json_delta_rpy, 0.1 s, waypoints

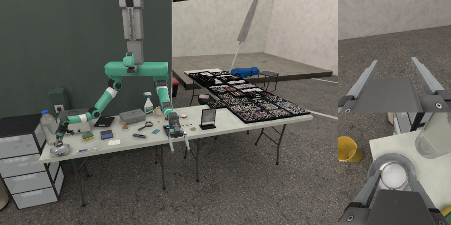R 317 -645 836, -1 -46 -89, -100 3 0, 63. L 739 356 1121, 92 20 -34, 21 -98 0, 80. Base. Camera 1632 322 1814, -89 -3 -46, -3 100 0

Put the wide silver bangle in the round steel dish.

{"right": {"position": {"x": 4.7, "y": 5.3, "z": -44.3}, "grip": 0.68}, "left": {"position": {"x": 0.0, "y": 0.0, "z": 0.3}}}
